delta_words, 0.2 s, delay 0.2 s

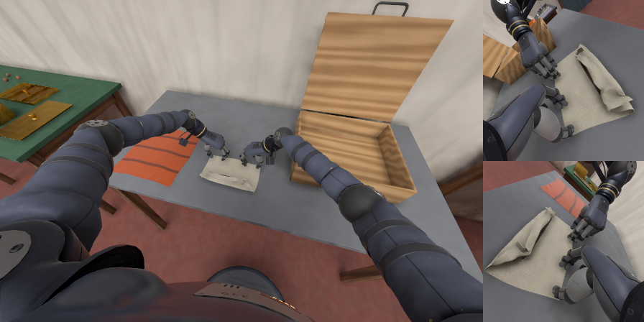R 46 623 467, -1 100 1, -93 -1 36, 41, tips 15 19 124, 24 74 126, 6 75 125, -10 40 66, -21 39 59. L -114 624 513, 1 100 0, -99 1 17, 40, tips 15 -20 124, 23 -74 125, 6 -75 125, -10 -40 66, -22 -39 60. Base. Head 15 52. Camera 1439, 0 79 62, 100 0 0

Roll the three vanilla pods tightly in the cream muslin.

R left 3 down 3 away 1 close 13t500505500i500490500m500493500r500500500l501500500 L right 3 down 1 near 1 close 13t500494500i500506500m500509500r500500500l501500499 B500500500 E500500
